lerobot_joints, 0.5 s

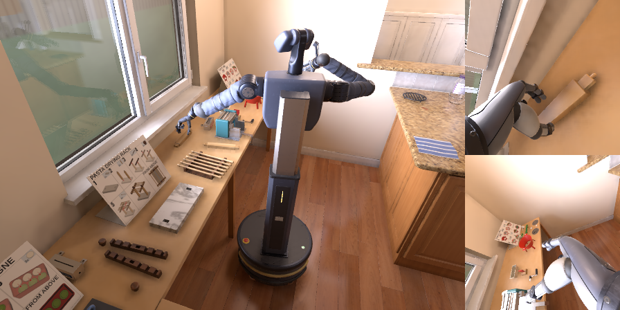R joints 73 43 -49 138 -128 87 -42, 468 -49 520, 30 83 -46, 86 -45 -24, 96, tips 15 -12 123, 23 106 124, 6 106 125, -10 40 66, -21 39 60. L joints 13 56 -19 58 19 -74 68, 361 714 53, -37 7 -93, -19 -98 0, 53, tips 15 -13 124, 24 -81 125, 6 -81 125, -10 -40 66, -21 -39 59. Torso joints 811. Base. Camera -1352 114 1059, 82 11 -56, 14 -99 0
{"right_j1.pos": 73.1, "right_j2.pos": 43.4, "right_j3.pos": -49.1, "right_j4.pos": 138.4, "right_j5.pos": -127.9, "right_j6.pos": 86.8, "right_j7.pos": -41.7, "right_grip.pos": 100, "right_thumb_x.pos": 15.0, "right_thumb_y.pos": -12.3, "right_thumb_z.pos": 123.0, "right_index_x.pos": 23.3, "right_index_y.pos": 105.5, "right_index_z.pos": 124.3, "right_middle_x.pos": 5.9, "right_middle_y.pos": 106.3, "right_middle_z.pos": 125.3, "right_ring_x.pos": -9.8, "right_ring_y.pos": 40.2, "right_ring_z.pos": 66.4, "right_little_x.pos": -21.2, "right_little_y.pos": 38.7, "right_little_z.pos": 59.6, "left_j1.pos": 12.8, "left_j2.pos": 56.1, "left_j3.pos": -18.6, "left_j4.pos": 57.9, "left_j5.pos": 18.6, "left_j6.pos": -74.5, "left_j7.pos": 67.6, "left_grip.pos": 55, "left_thumb_x.pos": 15.0, "left_thumb_y.pos": -12.9, "left_thumb_z.pos": 124.4, "left_index_x.pos": 23.9, "left_index_y.pos": -80.7, "left_index_z.pos": 125.4, "left_middle_x.pos": 6.2, "left_middle_y.pos": -80.8, "left_middle_z.pos": 125.4, "left_ring_x.pos": -9.7, "left_ring_y.pos": -40.0, "left_ring_z.pos": 66.3, "left_little_x.pos": -20.9, "left_little_y.pos": -39.3, "left_little_z.pos": 59.2, "t1.pos": 811.4, "forward.pos": 0.0, "left.pos": 0.0, "turn_left.pos": 0.0}

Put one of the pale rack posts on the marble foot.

{"right_j1.pos": 73.1, "right_j2.pos": 43.4, "right_j3.pos": -49.1, "right_j4.pos": 138.4, "right_j5.pos": -127.9, "right_j6.pos": 86.8, "right_j7.pos": -41.7, "right_grip.pos": 100, "right_thumb_x.pos": 14.9, "right_thumb_y.pos": -12.0, "right_thumb_z.pos": 123.1, "right_index_x.pos": 22.6, "right_index_y.pos": 105.6, "right_index_z.pos": 124.3, "right_middle_x.pos": 5.4, "right_middle_y.pos": 106.3, "right_middle_z.pos": 125.3, "right_ring_x.pos": -9.9, "right_ring_y.pos": 39.9, "right_ring_z.pos": 66.7, "right_little_x.pos": -20.7, "right_little_y.pos": 38.9, "right_little_z.pos": 60.0, "left_j1.pos": 13.2, "left_j2.pos": 53.1, "left_j3.pos": -19.5, "left_j4.pos": 52.6, "left_j5.pos": 16.5, "left_j6.pos": -70.2, "left_j7.pos": 68.7, "left_grip.pos": 55, "left_thumb_x.pos": 15.2, "left_thumb_y.pos": -12.4, "left_thumb_z.pos": 124.4, "left_index_x.pos": 23.8, "left_index_y.pos": -80.3, "left_index_z.pos": 125.4, "left_middle_x.pos": 6.1, "left_middle_y.pos": -81.5, "left_middle_z.pos": 125.4, "left_ring_x.pos": -9.7, "left_ring_y.pos": -40.1, "left_ring_z.pos": 66.4, "left_little_x.pos": -21.1, "left_little_y.pos": -38.9, "left_little_z.pos": 60.0, "t1.pos": 811.5, "forward.pos": 0.0, "left.pos": 0.0, "turn_left.pos": 0.0}
